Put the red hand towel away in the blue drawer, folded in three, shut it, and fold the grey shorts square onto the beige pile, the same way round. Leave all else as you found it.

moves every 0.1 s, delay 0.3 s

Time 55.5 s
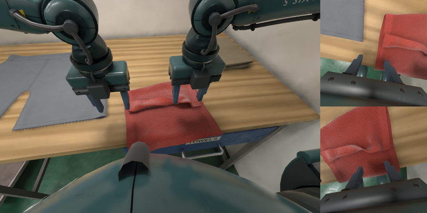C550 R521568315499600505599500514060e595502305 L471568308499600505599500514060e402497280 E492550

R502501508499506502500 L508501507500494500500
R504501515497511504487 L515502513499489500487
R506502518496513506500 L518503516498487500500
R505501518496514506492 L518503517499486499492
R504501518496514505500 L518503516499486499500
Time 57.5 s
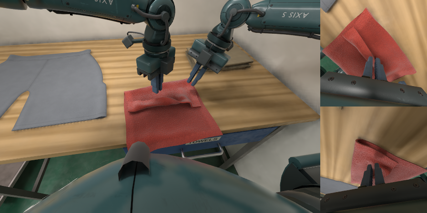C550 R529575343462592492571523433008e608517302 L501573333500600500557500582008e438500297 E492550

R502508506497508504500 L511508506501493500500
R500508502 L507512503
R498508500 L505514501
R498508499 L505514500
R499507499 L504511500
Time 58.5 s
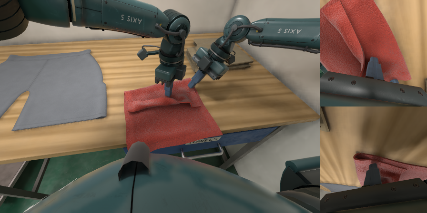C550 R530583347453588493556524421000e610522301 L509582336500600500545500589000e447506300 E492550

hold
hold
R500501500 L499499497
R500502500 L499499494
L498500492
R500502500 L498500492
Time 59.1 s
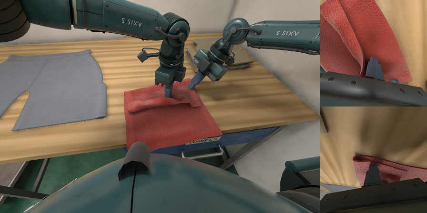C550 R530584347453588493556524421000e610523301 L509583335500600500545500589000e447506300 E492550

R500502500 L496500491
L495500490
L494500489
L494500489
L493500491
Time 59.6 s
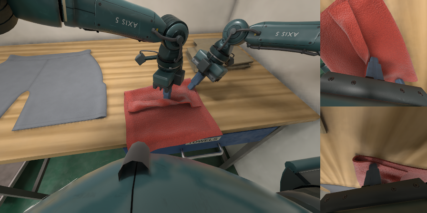C550 R530584347453588493556524421000e610523301 L507583330500600501545500589000e444504299 E492550

L492500493
L491500494
L491500494e493494496
L492500494
L492500494499500500500
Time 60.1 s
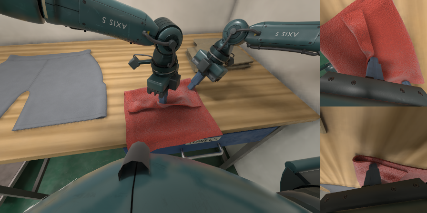C550 R530584347453588493556524421000e610523301 L503583326500600501545499589000e439501298 E492550

L491500495
L491500494
L491500495
L490500496
L489500496
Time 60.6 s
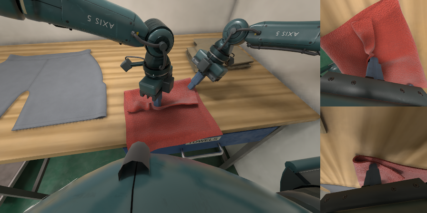C550 R530584347453588493556524421000e610523301 L499583323500600500545500589000e435499296 E492550

L489500496
L489500496
L489500496
L489500496
L489500497
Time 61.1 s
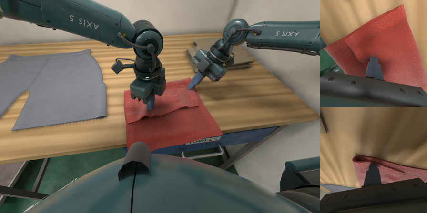C550 R530584347453588493556524421000e610523301 L493583321500600500545500589000e430497294 E492550

L489500497
L489500496
L488500495
L488500494
L488500494
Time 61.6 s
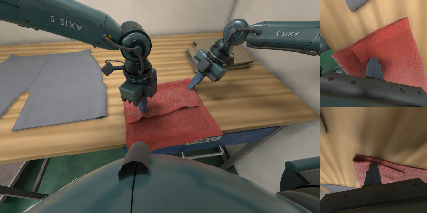C550 R530584347453588493556524421000e610523301 L486583318500600500545500589000e424496292 E492550

L488500495
L488500495
L488500494
L488500494
L488500494
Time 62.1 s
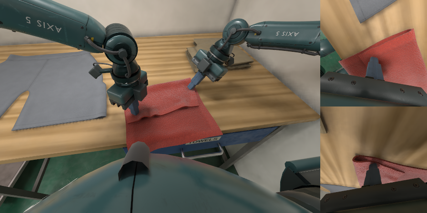C550 R530584347453588493556524421000e610523301 L480583315500600500545500589000e418495289 E492550

L488498494
L489496492
L490496492
L490496492
hold
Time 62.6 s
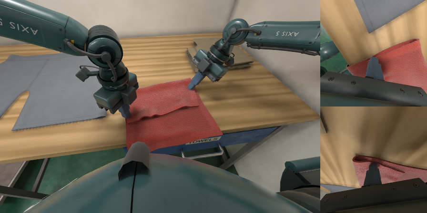C550 R530584347453588493556524421000e610523301 L473582311500600500545500589000e412494285 E492550

L498499499
hold
hold
R502489497499502494510 L501493500500500500510
R503478494500504488519 L503488500500499500519
R501482489501505488500 L506491500501494500500
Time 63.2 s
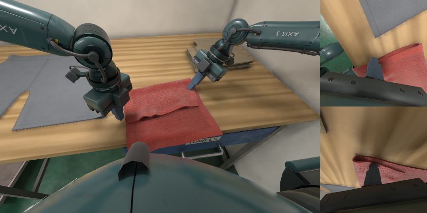C550 R530584347453588493556524421000e610523301 L471581310500600500545500589000e409493283 E492550

R500494485501506490518 L509497501501488500521
R499500483501507490500 L510500502501485500500
R498500482501507490509e495484499 L509501501502485500512
R498500482501507490500e493484500 L509501500502485500500
R499501482501507490509e492485501 L510501501501485500509
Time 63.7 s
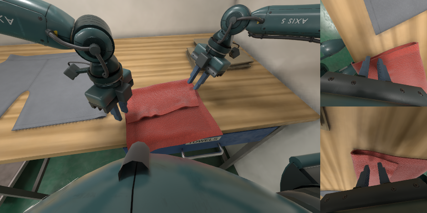C550 R530578342470595497553515416028e608514301 L474577310500600501534499594029e413490283 E492550

R499501483502507491500e491486501 L510501502501485499500
R499500483502506491509 L509501501502485499509
R499500482501506490500 L509501500502485500500
R499501483501506491500 L509502500501486500500
R499505490500504495500 L506505501501492500500
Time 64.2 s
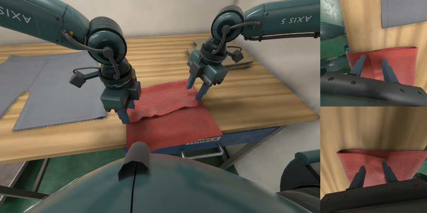C550 R530579331489599504542508410054e603507301 L480578311500600504503496600055e419487283 E492550

R499510497500502498500 L502509500
R500513500 L500512500500500500500
R500513499 L499511500
R500509500 L500508500
R500506500 L500506499
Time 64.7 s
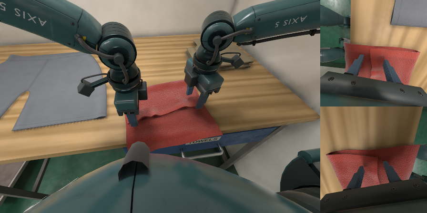C550 R529582326498600505537505407054e599504303 L482582311499600505490495599055e424487285 E492550

R500505500 L500505500
R500504500 L500504500
R500503500 L500503500
hold
hold
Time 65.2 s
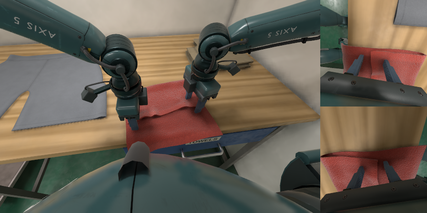C550 R529586326498600505537506407054e598506304 L482585311499600505490495599055e425488286 E492550

hold
L500502500
R500502500500500500505 L500503501500500500505
R500503503499502500500 L499502505
R501503506499504500505 L499502508499500500505
R501502508499505500500 L499502511
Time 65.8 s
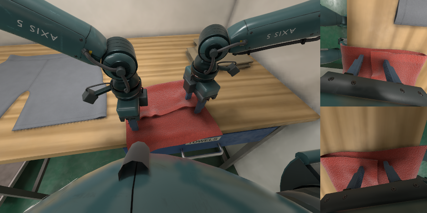C550 R529586327498600505537506407059e598506305 L482586311499600506490494599060e425488287 E492550

R501502508500505500505 L499502512499500500504
R501502509500505499500 L498502512
R501502509500505499504 L498502512500500500505
R501502509500504500500 L498502513
R501502508499504500505 L498502512500499500505
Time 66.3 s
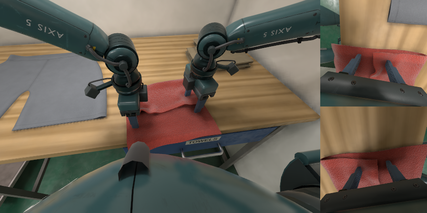C550 R529586330499600504528505404071e597506306 L482586316499600504491496599072e424491288 E492550

R501502508499504500500 L498502512
R501502508500504500505 L498502512499500500504
R502502509500504500500 L498503512
R502503508500503499500 L498503511
R501503505500502499500 L499502508
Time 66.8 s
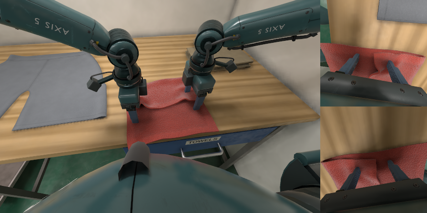C550 R529586334499600504522504403081e596507306 L481586322500600504490496599082e424493290 E492550

R501502503 L499502504
hold
hold
R502502504500503500503 L498503504500498500504
R502502506500505500506 L497503507500496500507
R503503506499505500500 L497502509499496500500
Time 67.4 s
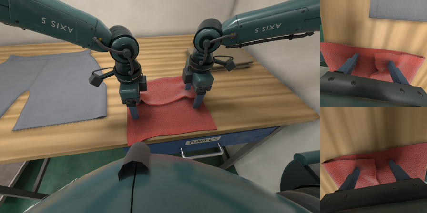C550 R530586336499600504519504402081e596507307 L481586325500600504490496599082e424494291 E492550

R503503506499505499504 L497502509499496501503
R503502507500505499500 L497503509500496501500
R503502506500505500503 L497503509500496500503
R503503506500505500500 L496503509500496500500
R502503506500504500504 L496503509500497500503
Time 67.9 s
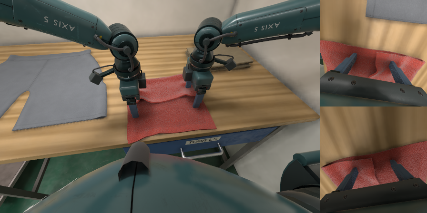C550 R530586338499600503511503401091e595507307 L480586328499600504484496599091e425495292 E492550

R502502506 L497503509
R501503506499501499503 L497503509499499501504
R500503506e495498502 L497503509
R500502505 L498503509
R501502504500500500500 L498503506500499500500
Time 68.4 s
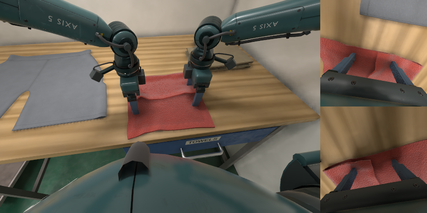C549 R531586341499600503506504400100e595508308 L479586332500600504481496598100e425497293 E492550

hold
hold
hold
R501497501 L499497501
R501491501 L499491501
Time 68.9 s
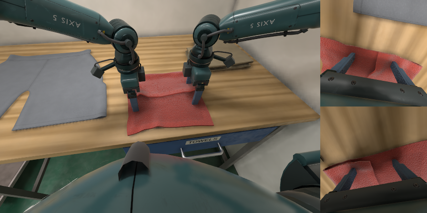C549 R531586342499600503507503400100e594507308 L478585335500600503480497598100e425497293 E492550

R500487501 L499487501
R500486498500499500480 L500486498500501500480
R502488485499494500500 L503488486499505500500
R503489471498488500463 L505489473498510500464
R503490464498486500500 L507490467498513500500
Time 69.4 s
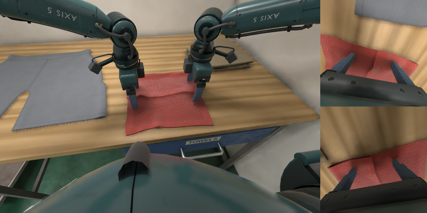C550 R531581341499600503508503400093e595505306 L478580334500600503482497598092e424495291 E492550

R503492463498486499466 L507492467498513499467e496488490
R504501464499487499500 L507500466498512499500e498491492
R504509465499488500469 L506508466499511500470e499495496
R504513466499489500500 L506513467500510500500
R504513469500491500500 L505513469500509500500
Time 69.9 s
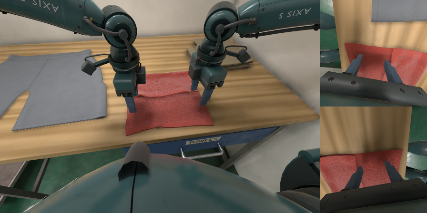C550 R533578322500600501533500405048e602504301 L482577316500600500504500600047e422490287 E492550

R503511479500494500500 L503511480500506500500
R501509492 L501508492
R500508499499500500500e498500502 L500508498
R500507499 L500507499
R500505500 L500506499
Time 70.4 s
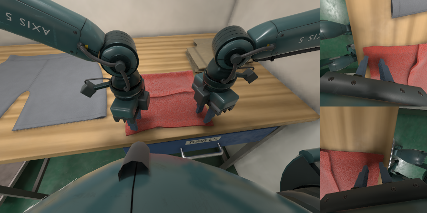C550 R535584311500600500543500410030e605506299 L484583305500600501515499599030e423489286 E492550

R500504500 L500504500
R500503500 L500503501
R500503500 L500503501
hold
L500501500
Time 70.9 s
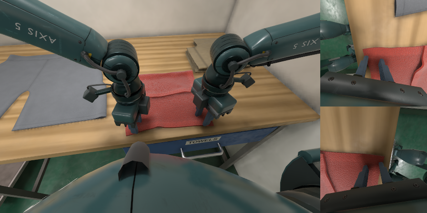C550 R535586311500600500543500410030e604506300 L484586305500600500515500599030e424490287 E492550

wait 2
R499502501500500500492 L501502502500500500492
R499502503500500500490 L501502503499500500490
R498502504500500500490 L501502504499500500490
R498502504500500500490 L500502504500500500490
R498502504 L500502505500500500490
